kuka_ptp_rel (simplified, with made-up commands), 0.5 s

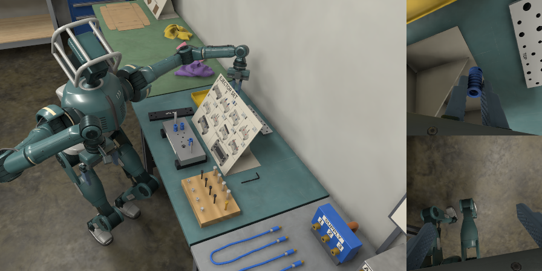R joints 123 55 -89 106 -63 111 -124, 384 -251 247, 0 0 -100, 0 -100 0, 110. L joints 131 80 -117 63 110 -102 101, 410 579 157, 15 -31 -94, 90 43 0, 18. Torso joints 279. Base. Camera 1093 -653 1140, -42 60 -68, 79 61 5

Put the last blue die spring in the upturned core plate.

R: PTP_REL {A1 0.06, A2 -0.05, A3 0.03, A4 -0.09, A5 0.05, A6 0.08, A7 -0.01}
L: PTP_REL {A1 7.86, A2 -10.02, A3 0.98, A4 -11.73, A5 0.63, A6 -11.28, A7 0.31}
L: GRIP(0.3)
